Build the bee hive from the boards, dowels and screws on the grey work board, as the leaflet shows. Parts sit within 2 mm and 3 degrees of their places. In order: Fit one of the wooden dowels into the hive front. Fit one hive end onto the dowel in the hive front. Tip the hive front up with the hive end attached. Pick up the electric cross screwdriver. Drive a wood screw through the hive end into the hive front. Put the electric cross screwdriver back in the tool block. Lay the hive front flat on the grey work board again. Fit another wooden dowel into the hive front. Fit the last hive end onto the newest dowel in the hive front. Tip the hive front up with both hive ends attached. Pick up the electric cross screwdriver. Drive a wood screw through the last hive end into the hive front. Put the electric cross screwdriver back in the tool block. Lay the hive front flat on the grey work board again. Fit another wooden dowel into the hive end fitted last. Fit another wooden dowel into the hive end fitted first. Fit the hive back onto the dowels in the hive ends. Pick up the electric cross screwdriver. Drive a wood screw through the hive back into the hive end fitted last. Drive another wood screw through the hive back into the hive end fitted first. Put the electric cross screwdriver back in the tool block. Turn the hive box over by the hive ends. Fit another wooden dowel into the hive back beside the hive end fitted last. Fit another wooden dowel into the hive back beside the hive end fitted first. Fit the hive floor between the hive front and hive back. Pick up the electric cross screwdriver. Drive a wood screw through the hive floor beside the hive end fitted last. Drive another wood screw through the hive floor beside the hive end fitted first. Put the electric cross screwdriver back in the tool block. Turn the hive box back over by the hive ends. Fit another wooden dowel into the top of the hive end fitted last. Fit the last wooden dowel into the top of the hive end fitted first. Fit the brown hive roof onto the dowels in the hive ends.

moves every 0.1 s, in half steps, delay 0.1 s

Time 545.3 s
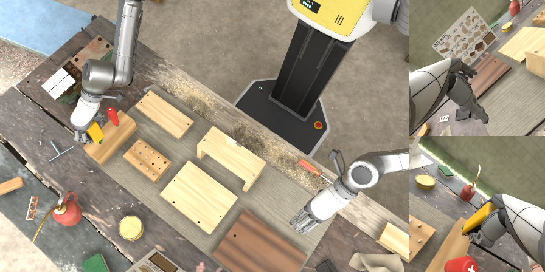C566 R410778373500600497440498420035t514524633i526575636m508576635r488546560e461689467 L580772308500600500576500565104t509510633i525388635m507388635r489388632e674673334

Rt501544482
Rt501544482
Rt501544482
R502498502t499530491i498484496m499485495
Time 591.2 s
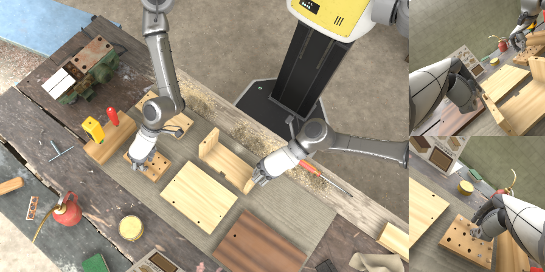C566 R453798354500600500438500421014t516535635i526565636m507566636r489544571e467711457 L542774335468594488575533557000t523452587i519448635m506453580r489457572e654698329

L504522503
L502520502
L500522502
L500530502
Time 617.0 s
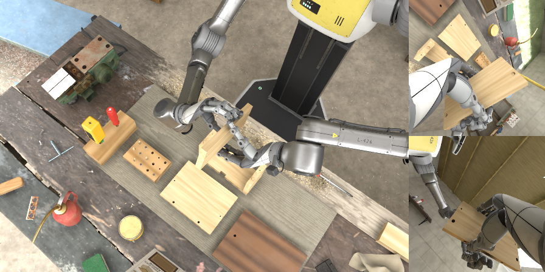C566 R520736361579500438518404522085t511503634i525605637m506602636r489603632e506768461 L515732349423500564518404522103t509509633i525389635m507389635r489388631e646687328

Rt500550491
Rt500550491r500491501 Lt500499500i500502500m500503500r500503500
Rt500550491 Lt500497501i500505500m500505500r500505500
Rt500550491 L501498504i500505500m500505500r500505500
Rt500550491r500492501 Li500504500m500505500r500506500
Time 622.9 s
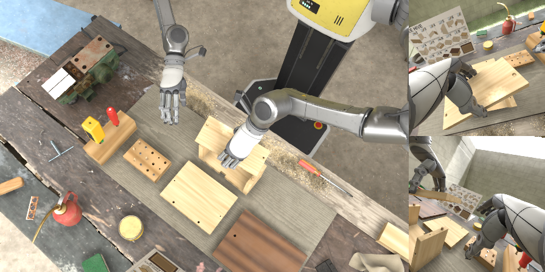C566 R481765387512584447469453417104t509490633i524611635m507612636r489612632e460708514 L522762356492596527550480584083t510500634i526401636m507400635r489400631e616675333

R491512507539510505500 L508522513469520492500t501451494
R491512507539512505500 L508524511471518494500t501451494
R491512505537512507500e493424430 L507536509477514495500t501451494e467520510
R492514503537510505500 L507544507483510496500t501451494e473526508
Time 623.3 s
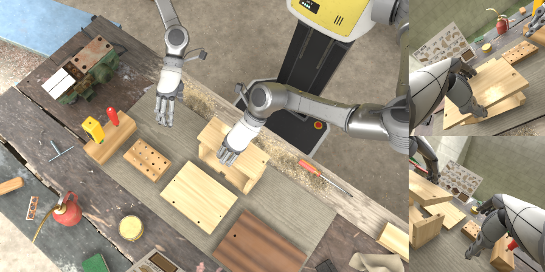C566 R477769389505596471462475411104t509490633i524611635m507612636r489612632e457691502 L523768358500600505562496579083t510500634i526401636m507400635r489400631e609678336

R490514501537510505500 L506532503t501451494
R492510501533510506500 L504518501498502500500t501451494
R498506502525508505500 Lt501451494
R502502502515504504500 Lt501451494
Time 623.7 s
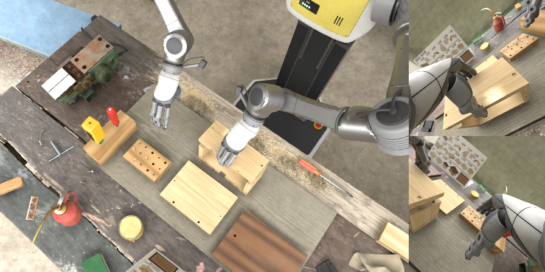C566 R474772391501600495456496410104t509490633i524611635m507612636r489612632e457681490 L524775358501600500564499577083t510500634i526401636m507400635r489400631e607682336

Lt501451494
Lt501451494r500508500
Lt501451494
Lt501451494m499516499
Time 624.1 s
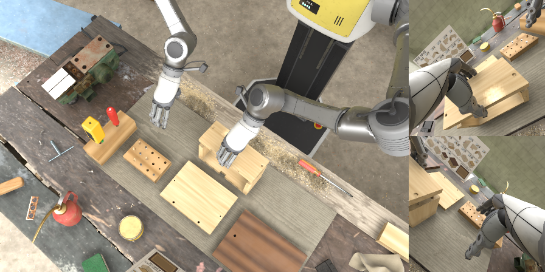C566 R474773391500600500455500411104t509490633i524611635m507612636r489612632e457680488 L524775358501600500564500577083t510500634i526401636m507400635r489400631e607682336

Lt501451494
Lt501451494
R506498497 L504496499t501451494
R505498495 L506496497t501451494
Lt501451494
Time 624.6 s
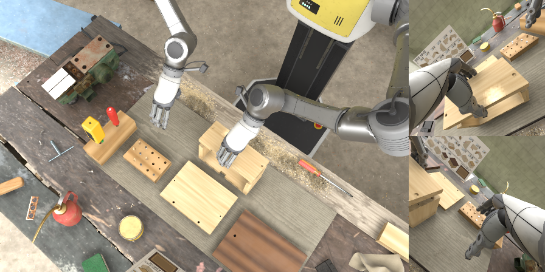C566 R474773391500600500455500411104t509490633i524611635m507612636r489612632e457680488 L524775358501600500564500577083t510500634i526401636m507400635r489400631e607682336

Lt501451494
R504498501 Lt501451494i497527499
Lt501451494
Rt500503501i501502499 Lt501451494
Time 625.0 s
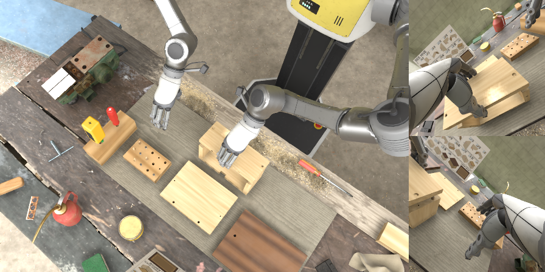C566 R474773391500600500455500411104t509490633i524611635m507612636r489612632e457680487 L524775357501600500564499577083t510500634i525401636m507400635r489400631e608682336

Rt503522505i501508497m500508499r499503499 Lt501451493i499528498
Rt510560502i502526486m499523496r498513496 Lt501451493
Rt516591483i503534478m499539486r495527488 Lt501451493
Rt518592464i503531477m498538482r494535480 Lt501451494
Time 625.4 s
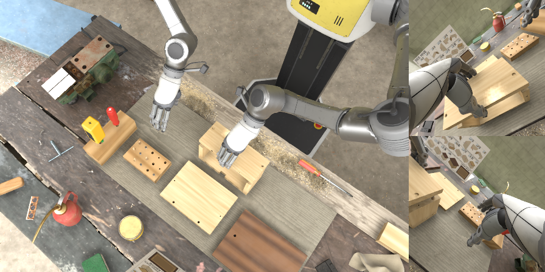C566 R474773391500600500455500411074t517544636i527634623m506635631r487626627e457680487 L524775357501600500564499577083t510500634i525401636m507400635r489400631e608682336

Rm499529480r494525483 Lt501451494
Ri501508492m499514488r497513490 Lt501451494
Rt501505495i500502498m500503497r498508492 Lt501451494
Rt499493502i494481516m499480514r500498502 Lt501451494
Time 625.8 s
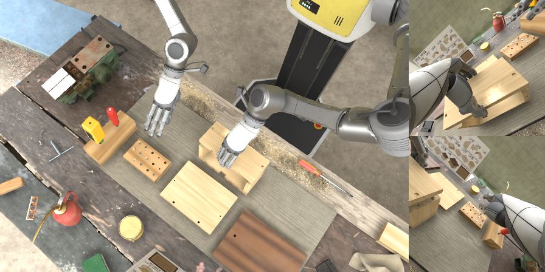C566 R474773391500600500455500411038t530603603i529653608m505663613r481653609e457680487 L524775357501600500564499577083t510500634i525401636m507400635r489400631e608682336

Rt496478500i490446530m499429521r502455521 Lt500451494
Rt494459490i490413526m501394488r506405506 Lt500451494
Rt494455484i496419510m502410457r507401465 Lt500451494
Rt496465485i501450498m504455453r505439445 Lt500451494
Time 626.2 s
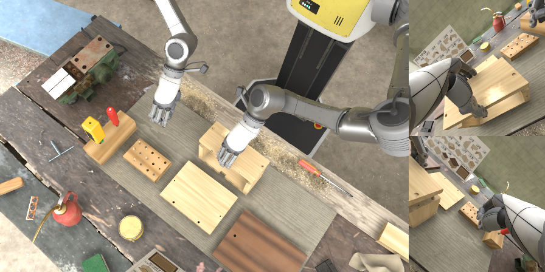C566 R474773391500600500455500411000t525573602i516588639m503570622r485581626e457680487 L524775357501600500564499577083t510500634i525401636m507400635r489400631e608682336

Rt499486488i502477496m502490476r502481458 Lt500451494
Rt500496494 Lt500451494
Rt500498497i500498499m500500494r501499494 Lt500451494
Rt500499498m500499497 L502500500t500451494
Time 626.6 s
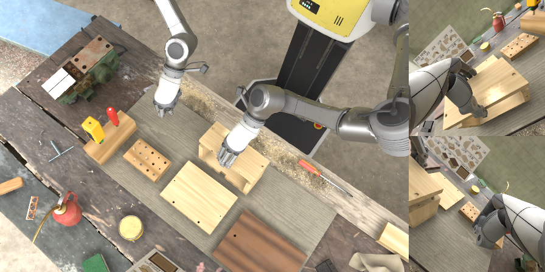C566 R474773391500600500455500411000t523549588i518553635m507547586r489543573e457680487 L524775357501600500564499577083t510500634i525401636m507400635r489400631e608682336

Rm500500496 L502506502500498500500t500451494
L502512502t500451494
Ri500502501 L502512502502498502500t500451494
L502510502t500451494
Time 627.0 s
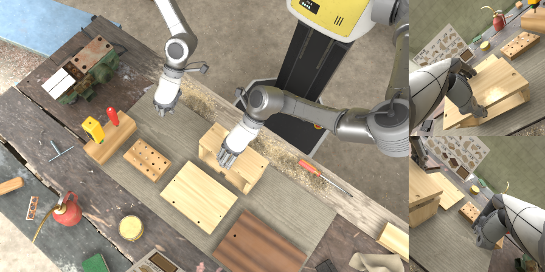C566 R474773391500600500455500411000t522547587i519549634m507547581r490543571e457680487 L524777357501600500563499577083t510500634i525401636m507400635r489400631e607683336

L504504499t500451494
Lt500451494
Lt500451494
Lt500451494
Lt500451494
Lt500451494
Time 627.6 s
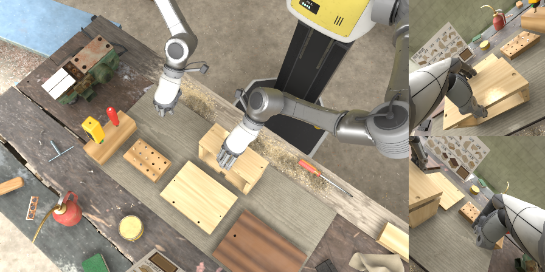C566 R474773391500600500455500411000t522548587i519551634m507547581r490543571e457680487 L524778357500600501563499578083t510500634i525401636m507400635r489400631e608685336

L502498502t500451494
L502500502t500451494
L502504502498500502500t500451494
L502504502t500451494
L502504500t500451494
L504506499t500451494
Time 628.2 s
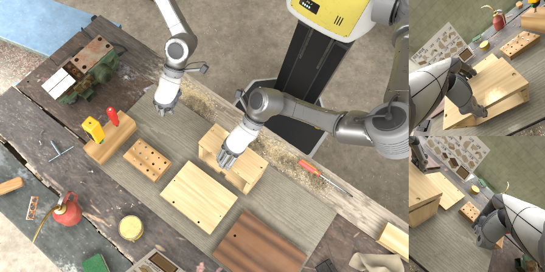C566 R474773391500600500455500411000t522548587i519551634m507547581r490543571e457680487 L524779358499600500563500578083t510500634i525401636m507400635r489400631e607686336

L504508501t500451494
L504510501t500451494
L502512502t500451494
Lt500451494
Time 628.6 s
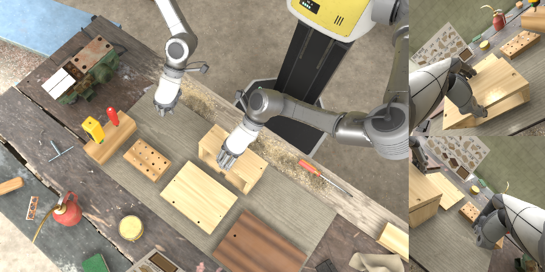C566 R474773391500600500455500411000t522548587i519551634m507547581r490543571e457680487 L524781357499600500563501577083t510500634i525401636m507400635r489400631e608688336

Lt500451494r501509500
Lt500451494
Lt500451494
Lt500451494r500508500
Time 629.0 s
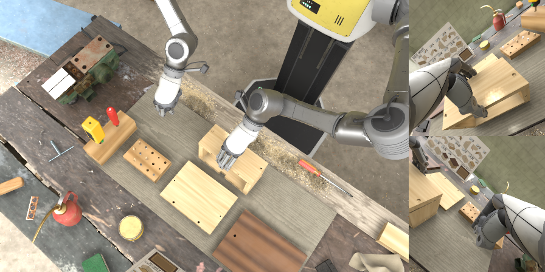C566 R474773391500600500455500411000t522548587i519551634m507547581r490543571e457680487 L524781357499600500563501577083t510500634i525401636m507401635r490400631e607688336

Lt500451494
Lt500451494
R502498500e497526508 Lt500451494
Re496546517 Lt500451494
